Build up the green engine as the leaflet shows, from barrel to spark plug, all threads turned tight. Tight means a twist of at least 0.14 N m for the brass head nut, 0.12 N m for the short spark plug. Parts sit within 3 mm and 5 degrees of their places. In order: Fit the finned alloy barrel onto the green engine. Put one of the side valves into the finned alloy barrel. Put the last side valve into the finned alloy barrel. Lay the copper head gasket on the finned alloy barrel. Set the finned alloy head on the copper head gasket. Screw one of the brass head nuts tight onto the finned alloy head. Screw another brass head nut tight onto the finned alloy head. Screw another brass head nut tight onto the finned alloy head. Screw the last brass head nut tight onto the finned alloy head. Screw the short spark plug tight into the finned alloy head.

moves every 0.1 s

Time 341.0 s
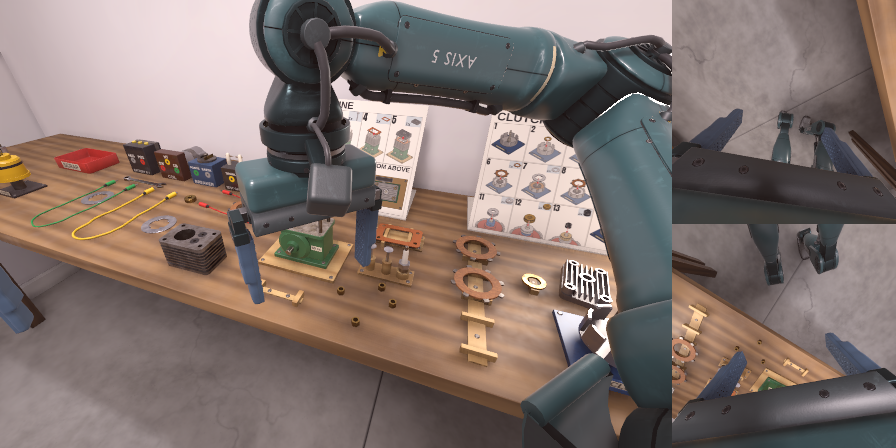C533 R494557309501600500410500457110e566516327 L406566296500600500590500543110e372523230 E473533

hold
R500498500 L500498500
R500491500e500491500 L500491500e500491500
R500483500e500482500 L500483500e500482500
R500477500e500477500 L500476500e500477500
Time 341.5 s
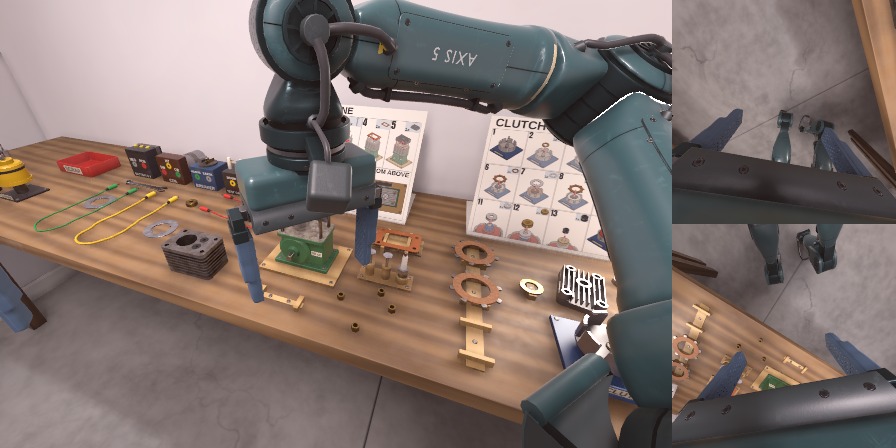C533 R494557309501600500410500457110e566517327 L406566296500600500590500543110e372524230 E473533

R500474500e500477499 L500473500e501477501
R500475500e500479499 L500476500e501479501
R500480500e500481500 L500481500e500481500
R500482500e500481501 L500482500e500481500
R500480500e500480500 L500480500e500479500
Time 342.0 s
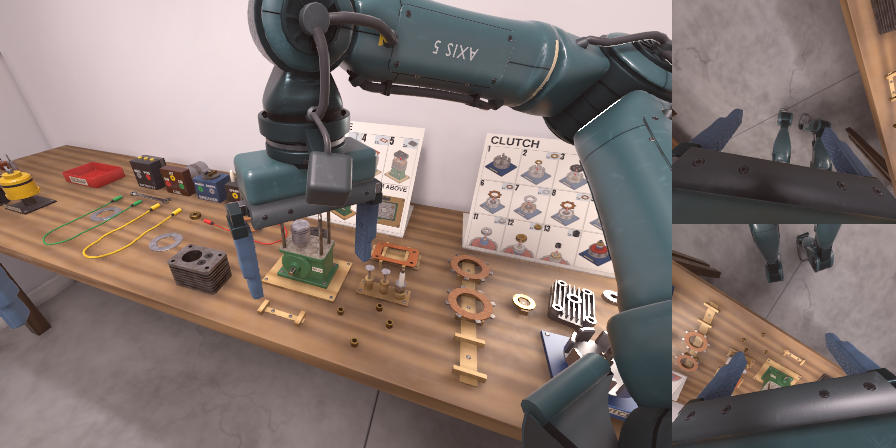C533 R494556309501600500410501457110e566516326 L406564296500600500590500543110e372523230 E473533

R500480500e500480500 L500481500e500480500
R500484500e500481501 L500484500e499482500
R500492500e501487501 L500492500e499487500
L500498500
hold
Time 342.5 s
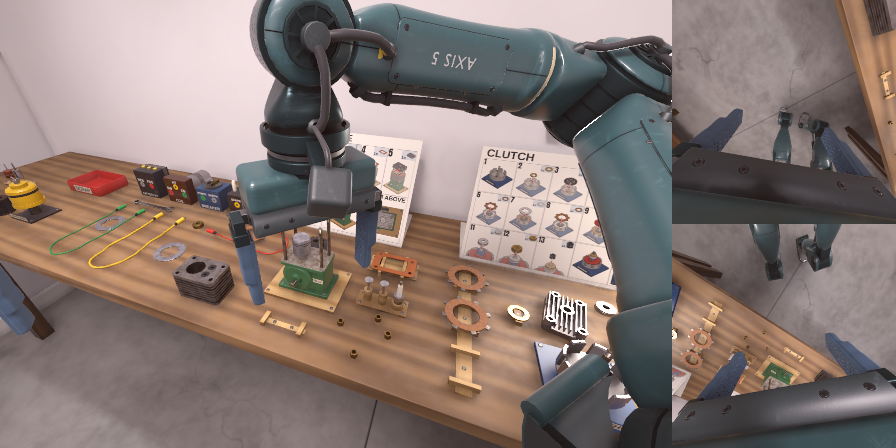C533 R494558309501600500410500457110e566516327 L406567296500600499590500543110e372523230 E473533

hold
hold
hold
B502501496
B506504488
B512508477
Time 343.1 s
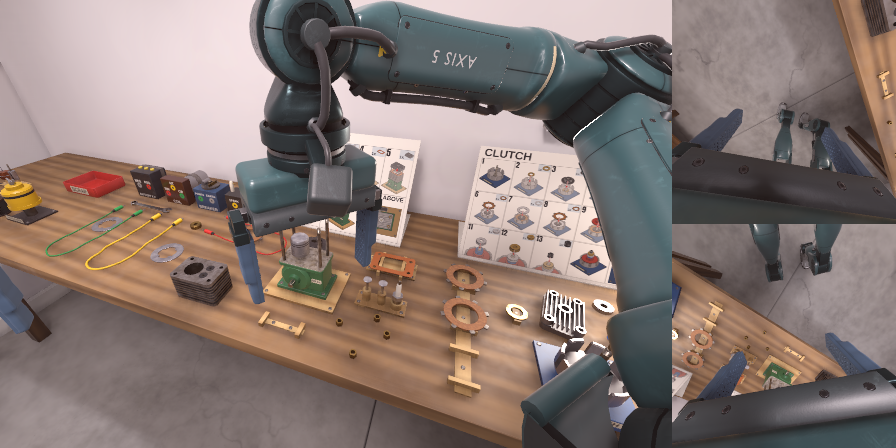C533 R494557309500600500410500457110e566516327 L406566296500600500590500543110e372523231 E473533

B518512466
B523515455
B528517446
B532519438
B535521431
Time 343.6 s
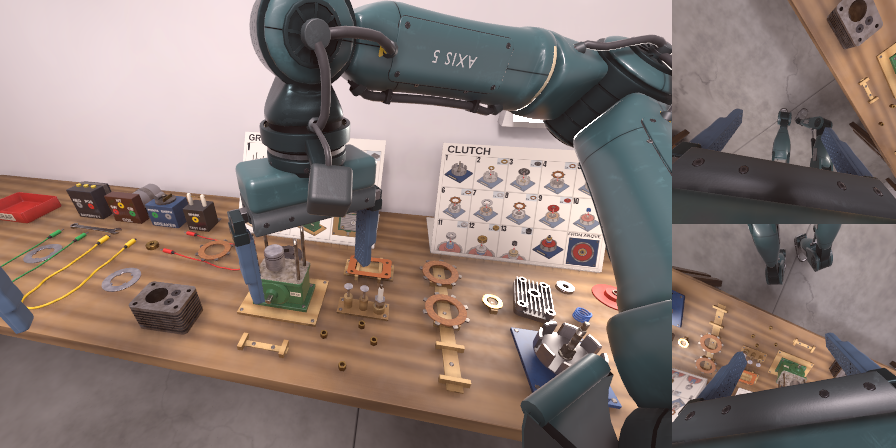C533 R494557309500600500410500457110e566516327 L406566296500600500590500543110e372523231 E473533

B538523426
B541524422
B542525420
B542525420
B541524422
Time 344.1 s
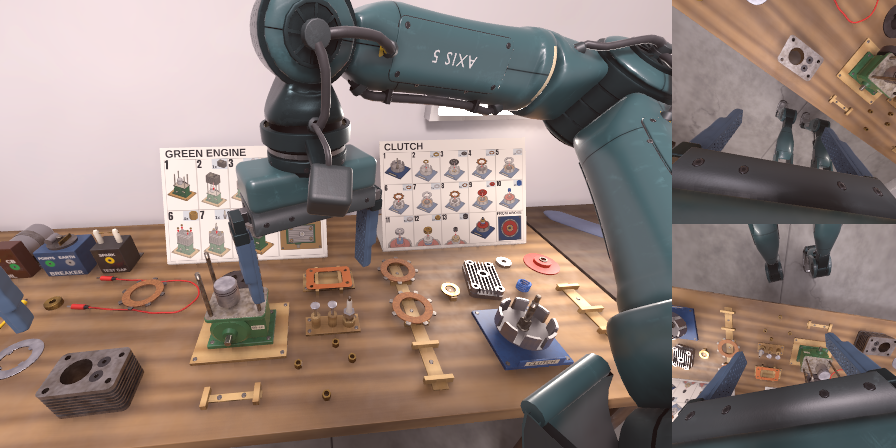C533 R494557309501600500410500457110e566516327 L406566296501600499590500543110e372523230 E473533

B539523424
B537522429
B534520434
B530518442
B525516451
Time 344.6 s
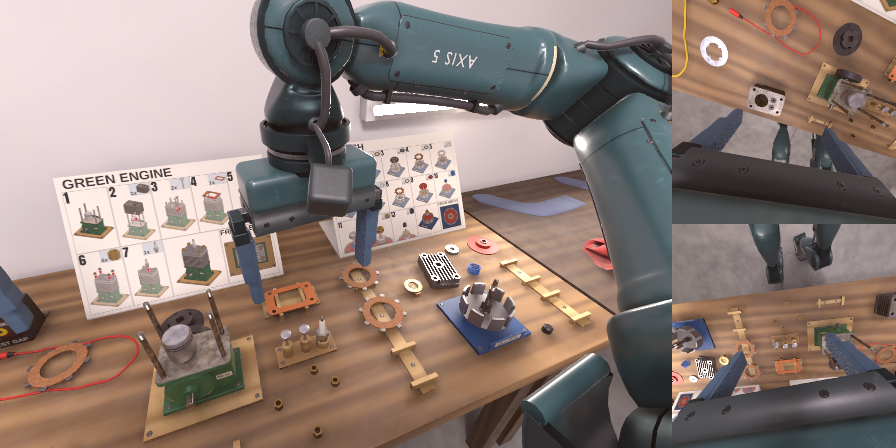C533 R495557309501600500410500457110e567516326 L406566296501600499590500543110e371523234 E473533

B520513460
B515510470
B509506481
hold
hold
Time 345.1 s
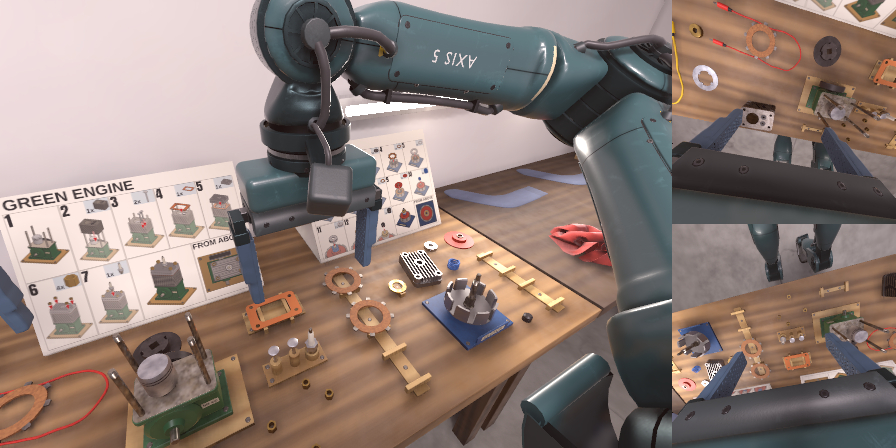C533 R494558309501600500410500457110e566516326 L406566296501600499590500543110e372522230 E473533

hold
hold
hold
hold
hold
E509502
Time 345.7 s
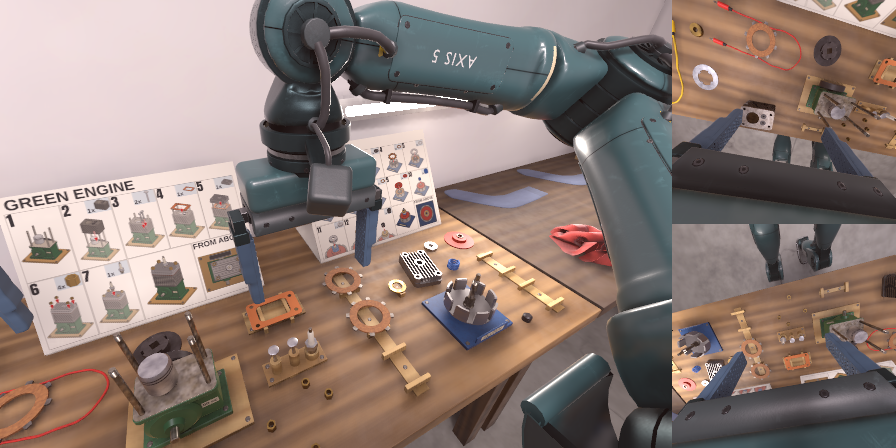C533 R494557309501600500410500457110e566516327 L406566296500600500590500543110e372523230 E473533

E533508
E564517
E588523
E592524
E574519
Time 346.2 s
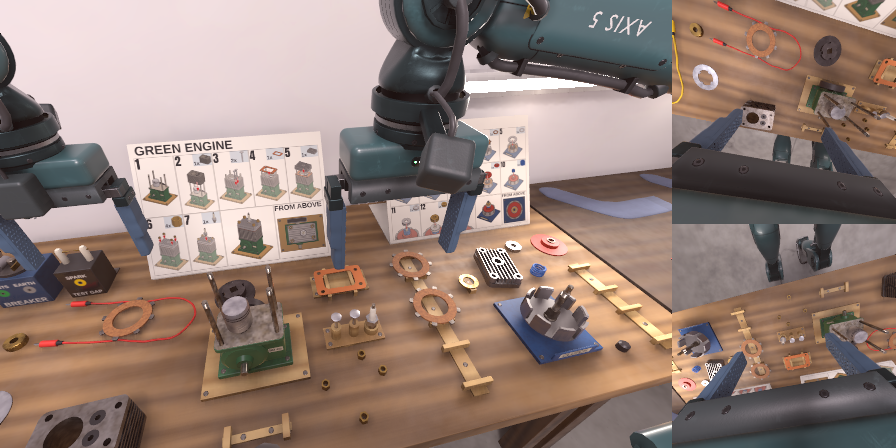C538 R520556307501600500401500487110e593514301 L431564322500600499599500512110e379521270 E491538

hold
hold
hold
hold
hold
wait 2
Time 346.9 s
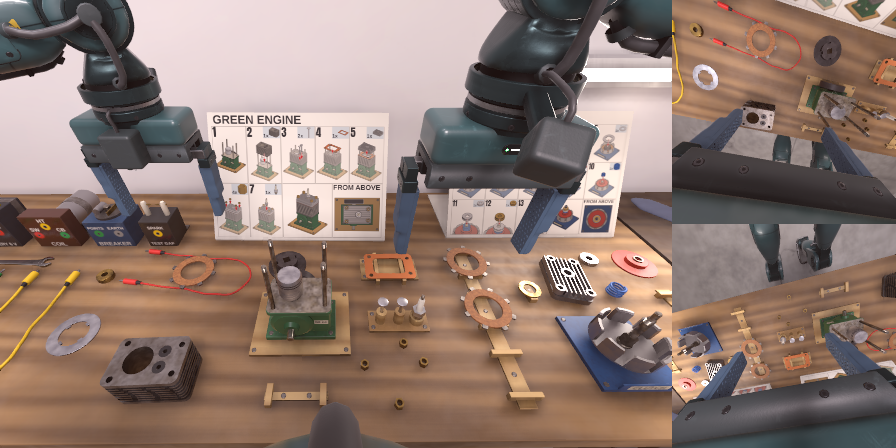C540 R531555302500600500400500502110e603513286 L446564331500600499600500497110e387520287 E500540

R505508505500504500460 L497506496500493500480
R510517511500509500460 L494513491500484500500
R516528517500514500460 L490522486500475500500
R520535522500518500460 L487527482500468500500
R523539524500520500460 L485530479500464500500
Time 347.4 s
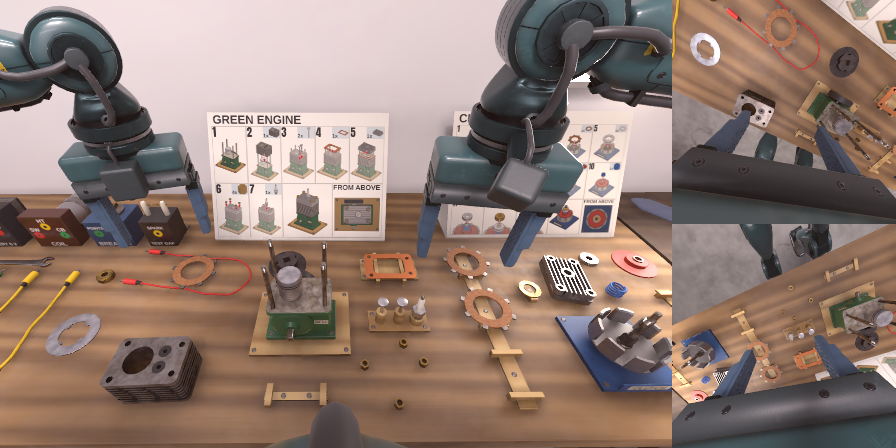C540 R538566309500600499402500521078e608520285 L442572326500600500595500531090e381524283 E500540

R524540525501521500460e514518494 L485532479500463500500e483512479
R524541526501522500460e512517494 L485532479500462500500e484512479
R524540526501521500466 L485532478500462500500e484514478
R523539525500520500500 L484532478500461500500e485515477
R521536522500519500500 L485532479500462500500
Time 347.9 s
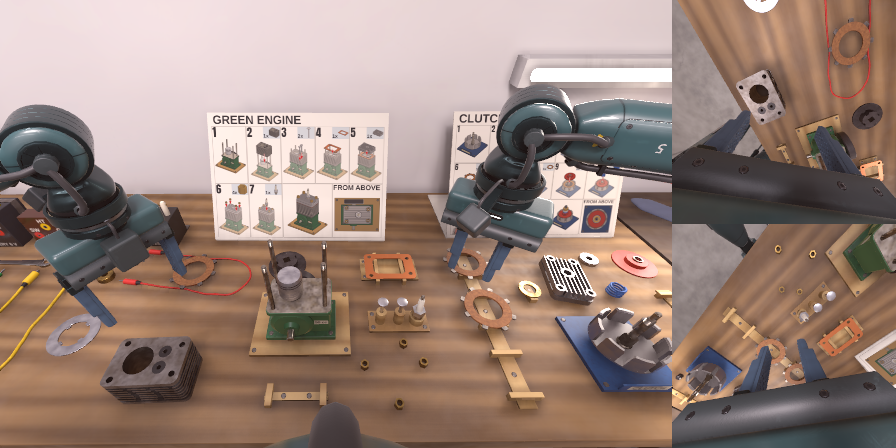C540 R549585321500600500416500554037e613530282 L435588315500600500559500581090e372531272 E500540

R516527517501515500500 L486529480500465500500
R511518512501509500500 L488525483500469500500
R506509506500504500500 L491519487500477500500
R502503502500502500500 L494513491500485500500
L496508495500490500500
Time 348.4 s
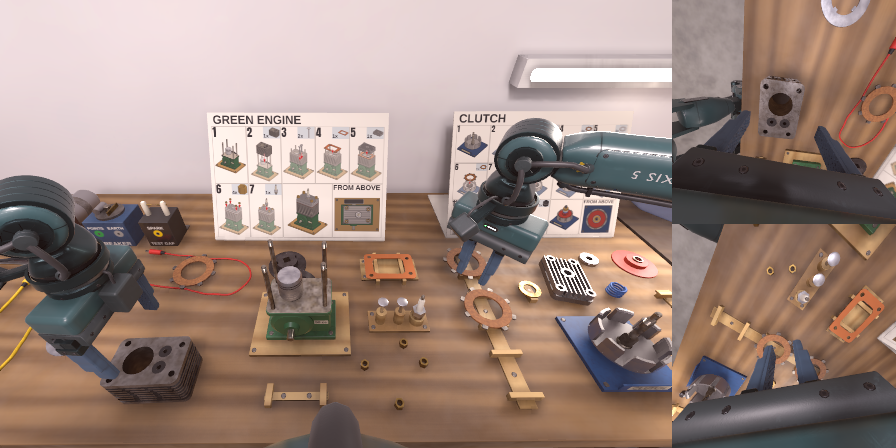C540 R556596328500600500428500569026e614534281 L428601306500600500506500600090e368537263 E500540

L497505496500493500500
L498503498500496500500
R500500500 L499502499500498500500
hold
hold
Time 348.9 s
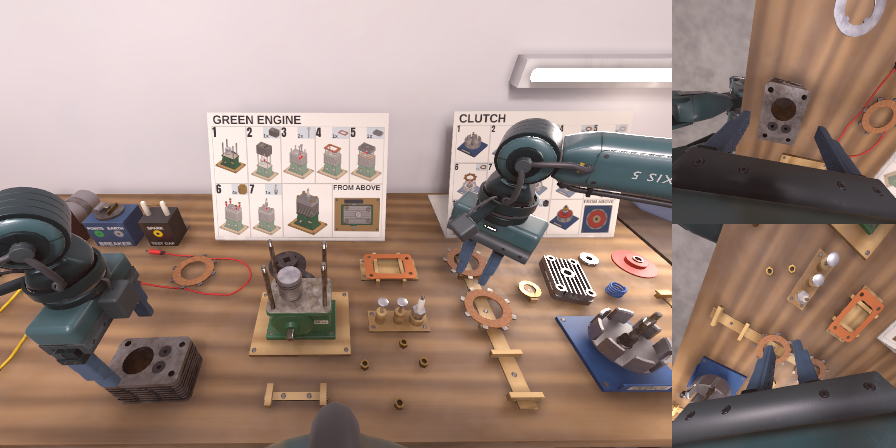C540 R556596327500600500428500569026e614534281 L427603305500600500499500600090e367538261 E500540

hold
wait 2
L503510499
L505520499
L505527499
L503527500
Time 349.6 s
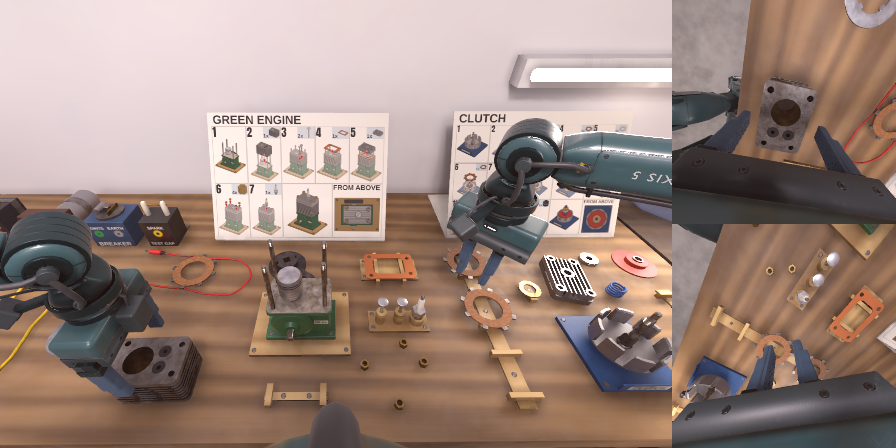C540 R556596327500600500428500569026e614534281 L429611305500600500499500600090e368540264 E500540

L502525500e502501507
L501521500e502502506
L500514500e501503503
L500509500e499503501
L500505500e500502501
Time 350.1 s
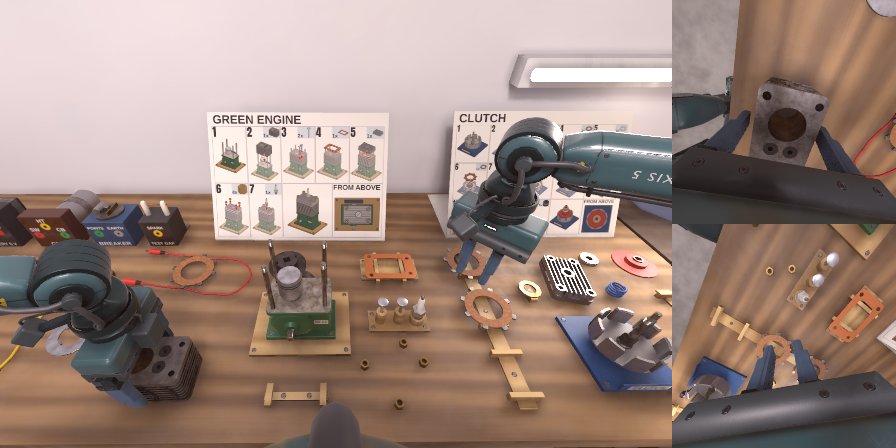C540 R556596327500600500428500569026e614534281 L429620305500600500499500600090e369542267 E500540

L500504500e501500501
hold
hold
hold
L500500500500500500474
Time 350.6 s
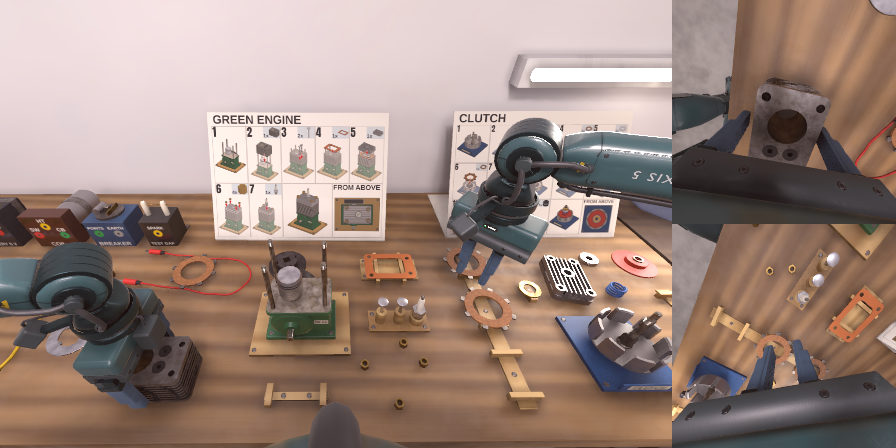C540 R556596327500600500428500569026e614534281 L429620305500600500499500600090e369541267 E500540

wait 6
L500500500500500500490
hold
hold
hold
hold
L501490500
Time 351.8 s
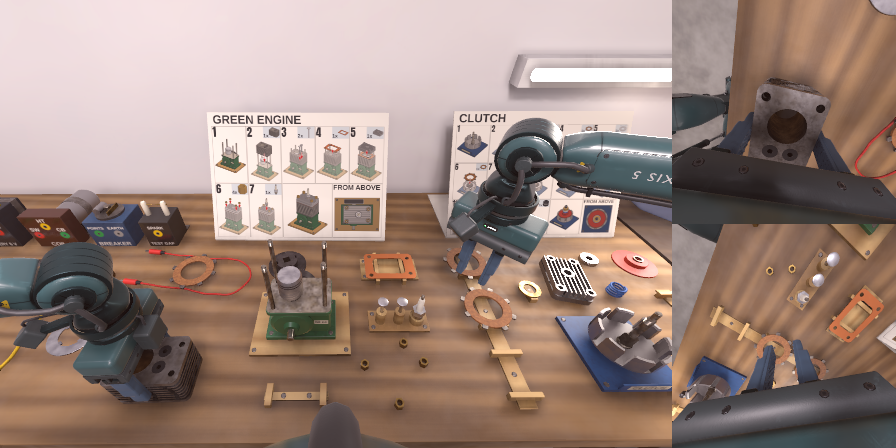C540 R556596327500600500428500569026e614534281 L429620305500600500499500600072e369541267 E500540

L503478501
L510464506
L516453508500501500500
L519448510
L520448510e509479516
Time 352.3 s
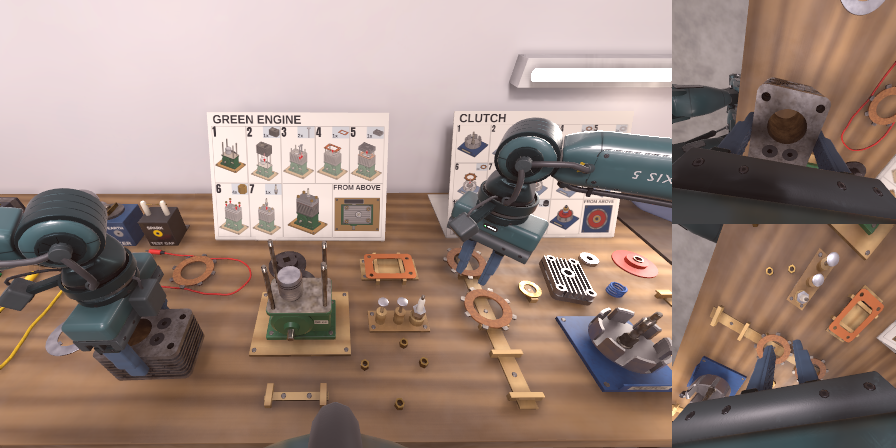C540 R556596327500600500428500569026e615533281 L434605307500600499500501600072e371536270 E500540

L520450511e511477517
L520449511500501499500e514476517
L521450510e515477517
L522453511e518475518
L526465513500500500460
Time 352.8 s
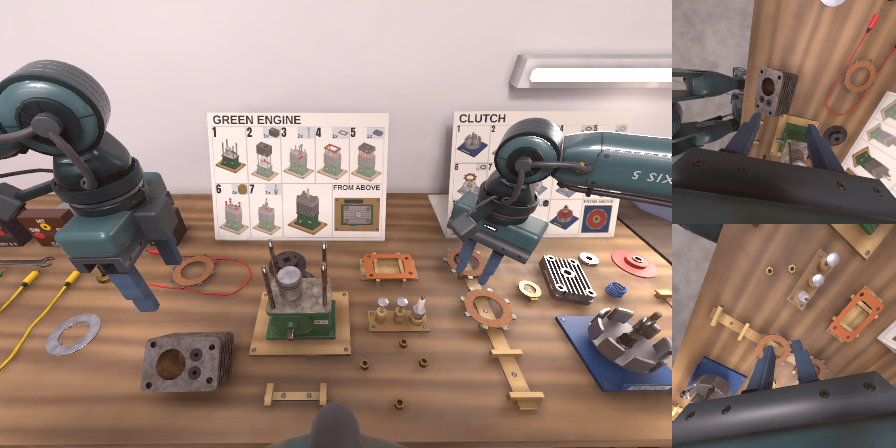C540 R556596328500600500428500569026e614534281 L446576313501600499501501600062e379523279 E500540

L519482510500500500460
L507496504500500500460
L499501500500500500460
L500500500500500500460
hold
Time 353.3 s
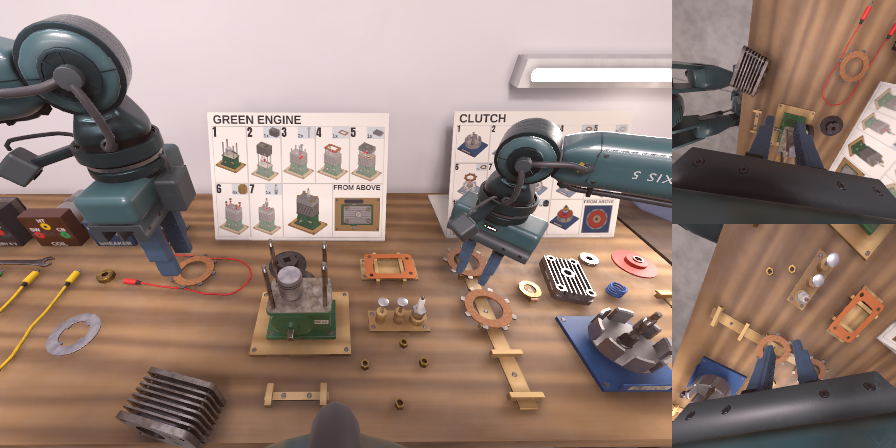C540 R556596327500600500428500569026e615534281 L451571315500600499501501600023e383520283 E500540

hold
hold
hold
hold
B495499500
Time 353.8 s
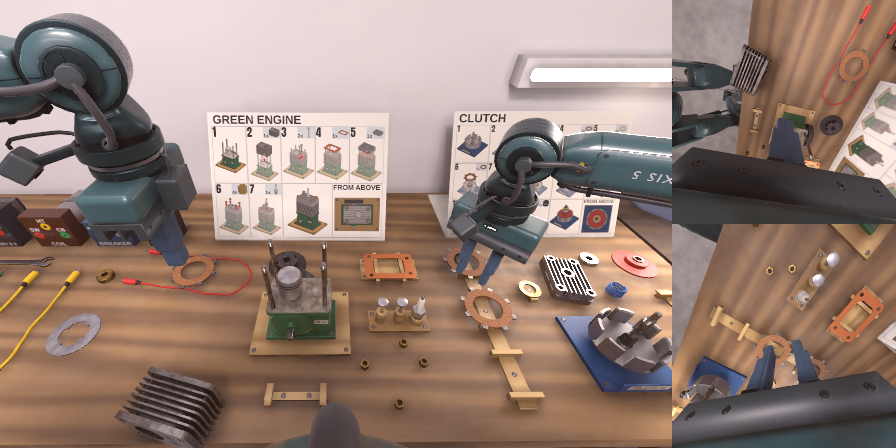C540 R556596327500600500428500569026e614534281 L451571315500600499501501600000e383520283 E500540

B483498500
B469496500
B457494501
L500499498 B447493501
B441492501
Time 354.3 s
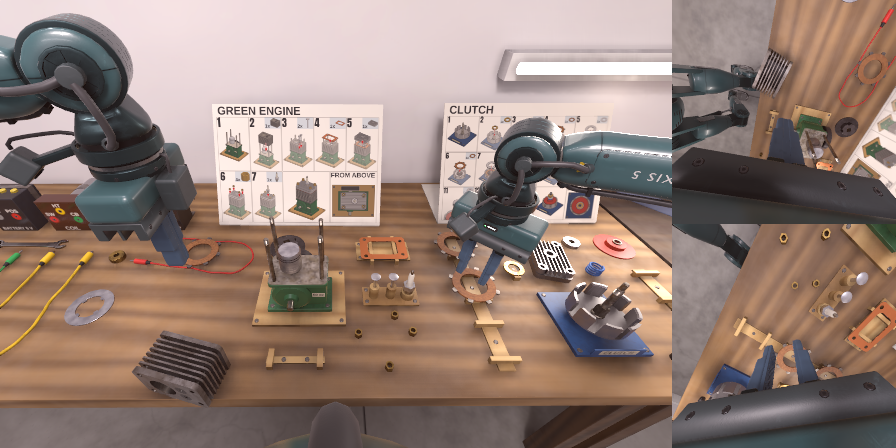C540 R556596327500600500428500569026e615534278 L451571315500600499501501600000e383520280 E500540

B438491501
B439491501
B444492501
B451494500
B462495500
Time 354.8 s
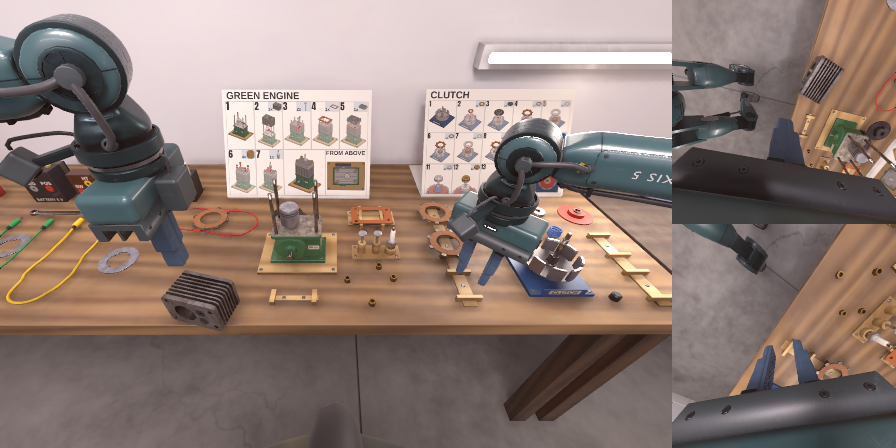C540 R556596328500600500428500569026e615534279 L451571315500600499501501600000e383520282 E500540

B474497500
B489498500
hold
hold
hold
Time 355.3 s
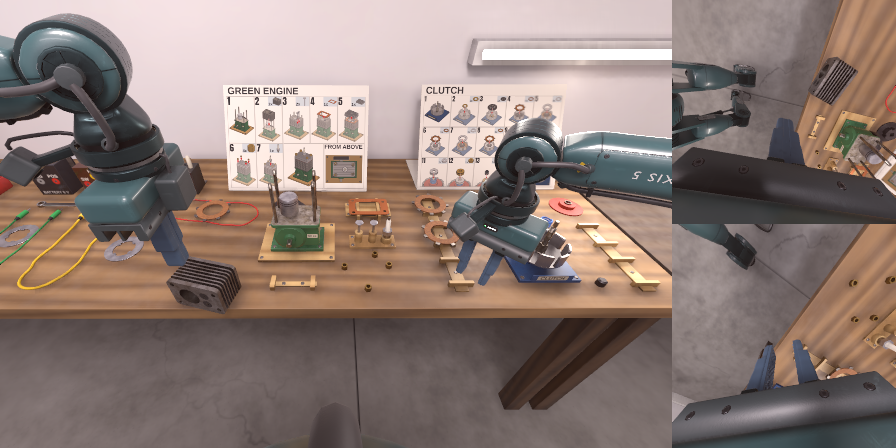C540 R556596327500600500428500569026e614533281 L451571315500600499501501600000e383520283 E500540

hold
hold
hold
L498505504503507500540
L495511509506515499540
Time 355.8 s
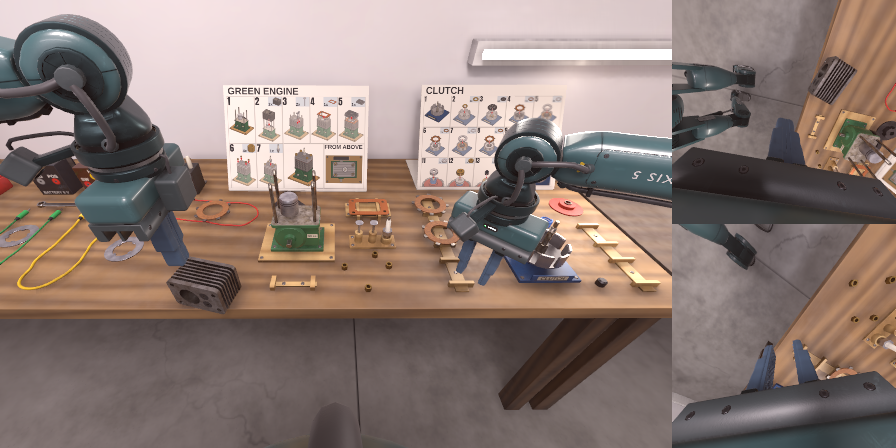C540 R556596327500600500428500569026e614534281 L451572316500600501505499600003e383520283 E500540

L492517515509524499540
L491522519512531500540
L490524520514534501540
L490525521515535503540e488514487
L489525522516536505540
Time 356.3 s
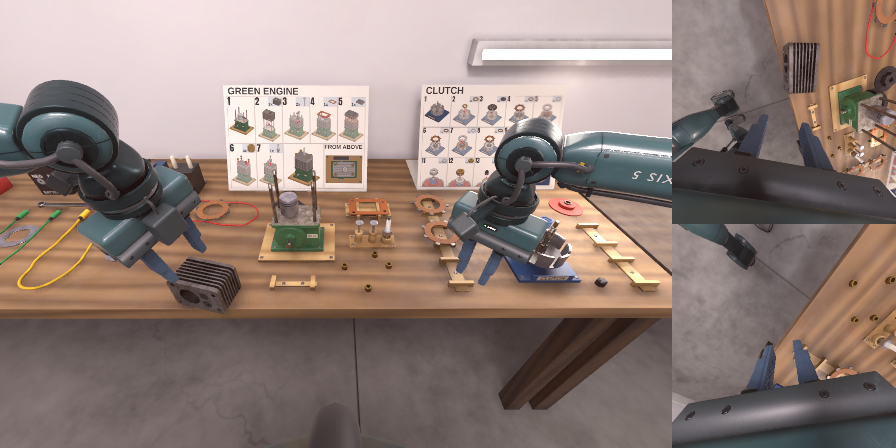C540 R556596327500600500428500569026e614534281 L446583326506598521556479580048e377529278 E500540

L490525522516536507540
L489525521516535509540
L489524521517534510540
L489524521518533512535
L489524521518532514500
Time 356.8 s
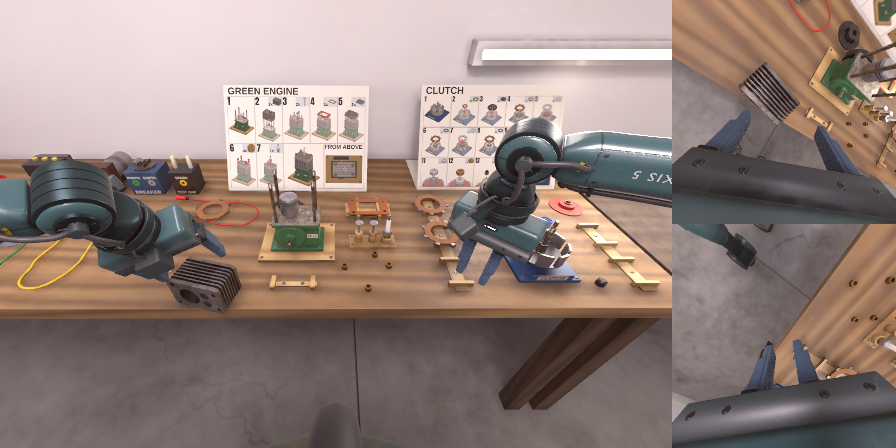C540 R556596327500600500428500569026e614534281 L442595336513590542592474529089e372537272 E500540

L490522520517529514500
L491519517515525513500
L493515513512519511500e499504497
L495510509508513508500
L497506506505508505500
